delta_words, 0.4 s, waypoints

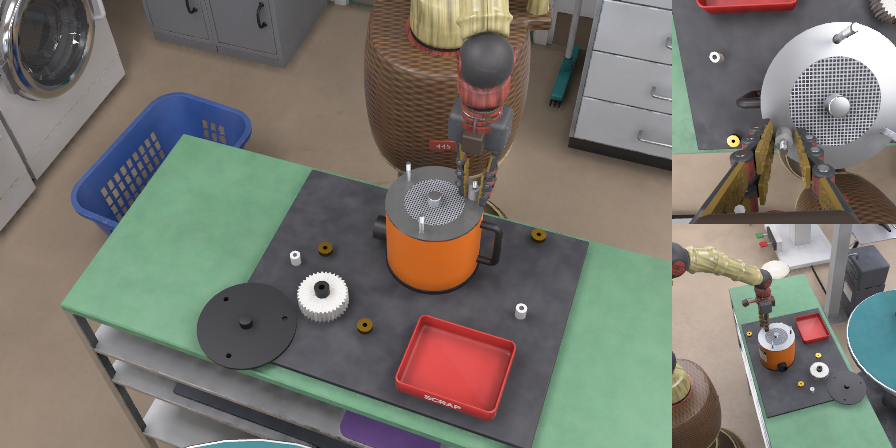R 163 1073 936, 0 100 0, -92 0 38, 25. Base. Camera 2124, -5 78 63, 100 7 0

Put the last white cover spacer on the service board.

R up 1 tipaway 0 close 24 B500500500
